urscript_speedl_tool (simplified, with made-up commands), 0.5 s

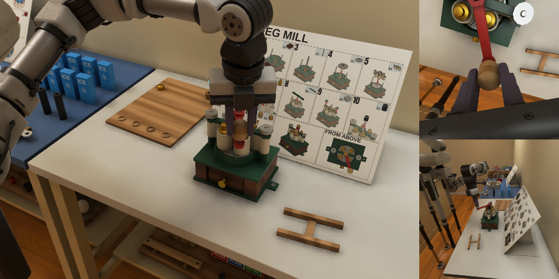R 51 447 632, 0 99 10, 100 0 2, 27. Base. Camera 645, -1 60 80, 100 1 0

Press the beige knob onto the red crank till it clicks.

speedl(in_tool([0.002, -0.001, 0.027, 0.00, 0.00, 0.00]), a=5)
rq_move(255)
set_base([0.000, 0.000, 0.000])
